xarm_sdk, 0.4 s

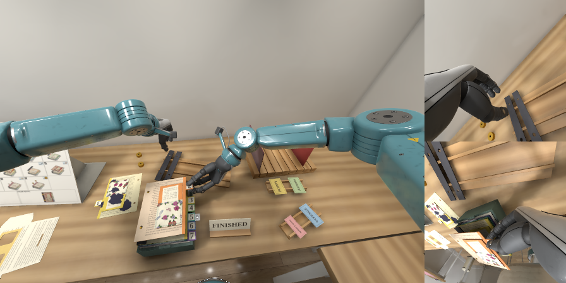R 409 25 130, -35 94 -4, -5 -6 -100, 0, tips 15 41 124, 21 53 125, 4 54 125. L 580 105 154, 4 0 -100, -99 15 -4, 35, tips 15 -22 125, 21 -71 126, 4 -72 126. Base. Head -7 44. Camera 156 -10 551, 72 -9 -69, -13 -99 0
right.set_servo_cartesian([409.4, 25.0, 129.7, -92.0, 3.9, 20.3])
right.set_gripper_position(0)
right.move_thumb(15.0, 41.2, 124.0)
right.move_index(21.3, 52.7, 125.1)
right.move_middle(3.6, 53.7, 124.9)
left.set_servo_cartesian([579.7, 105.4, 154.0, -177.9, 0.5, -98.5])
left.set_gripper_position(306)
left.move_thumb(14.9, -21.8, 124.5)
left.move_index(21.2, -71.2, 125.8)
left.move_middle(4.3, -71.7, 125.9)
base.move(0.0, 0.0, 0.0)
head.move(-7.2, 43.7)

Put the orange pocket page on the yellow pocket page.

right.set_servo_cartesian([409.2, 25.7, 127.5, -92.0, 3.9, 20.3])
right.set_gripper_position(4)
right.move_thumb(16.2, 52.7, 119.8)
right.move_index(20.5, 44.2, 121.6)
right.move_middle(4.0, 49.1, 122.9)
left.set_servo_cartesian([579.5, 105.2, 154.0, -177.9, 0.5, -98.5])
left.set_gripper_position(312)
left.move_thumb(15.0, -21.8, 124.5)
left.move_index(21.2, -71.1, 125.8)
left.move_middle(4.4, -71.7, 125.9)
base.move(0.1, 0.0, 0.0)
